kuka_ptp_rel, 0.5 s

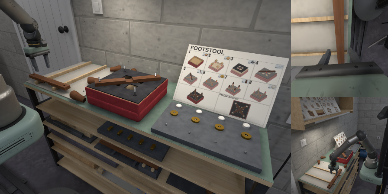R joints -67 34 -31 109 25 43 109, 401 328 115, 0 0 -100, -100 -4 0, 58. Torso joints 511. Base. Camera -92 -617 457, 76 42 -51, 49 -87 2

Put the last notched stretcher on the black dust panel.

PTP_REL {A1 -1.84, A2 1.87, A3 0.05, A4 -2.74, A5 0.38, A6 1.33, A7 4.20}
